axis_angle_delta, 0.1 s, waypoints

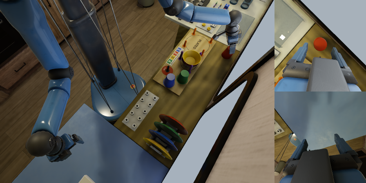R 399 -431 943, 0 0 -100, 0 -100 0, 94. L 516 621 855, 28 27 -92, 70 -72 0, 82. Base. Camera 644 -232 1671, -32 24 -91, 66 75 -3

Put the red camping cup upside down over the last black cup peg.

right position: 0.0 0.0 -0.1
left position: 1.1 0.9 -3.2
base: 0.0 0.0 0.0
